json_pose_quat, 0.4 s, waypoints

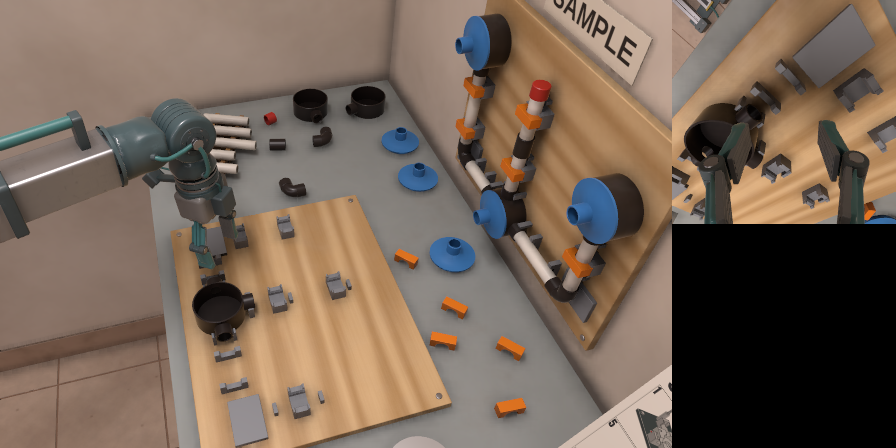R 687 217 937, 7 -7 -100, 64 77 -1, 60. Base. Camera 682 -455 1662, 20 66 -72, 96 -28 1
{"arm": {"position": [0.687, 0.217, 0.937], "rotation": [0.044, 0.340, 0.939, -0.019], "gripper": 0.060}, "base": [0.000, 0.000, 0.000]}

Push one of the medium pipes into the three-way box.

{"arm": {"position": [0.727, 0.403, 0.935], "rotation": [0.014, 0.246, 0.969, -0.006], "gripper": 0.028}}
